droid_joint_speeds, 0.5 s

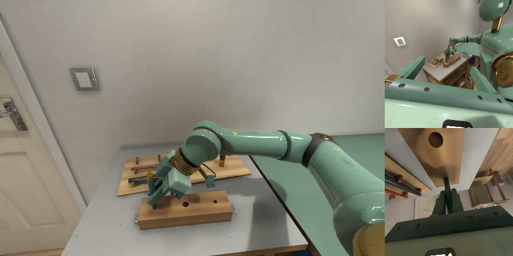R joints 83 63 -66 128 -114 68 161, 496 -151 907, 31 58 -75, -89 46 -1, 14. L joints 29 54 53 120 -72 111 -75, 320 336 1165, 24 -97 -9, -92 -19 -35, 110. Torso joints 194. Base. Head -38 27. Camera 205 -56 1256, 70 -55 -46, -61 -79 0

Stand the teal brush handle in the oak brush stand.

[-0.06, 0.00, -0.02, -0.01, -0.04, -0.06, 0.00, 1.00, 0.00, 0.00, 0.00, 0.00, 0.00, 0.00, 0.00, 0.00, 0.000, 0.000, 0.000, 0.000, 0.00, 0.00]
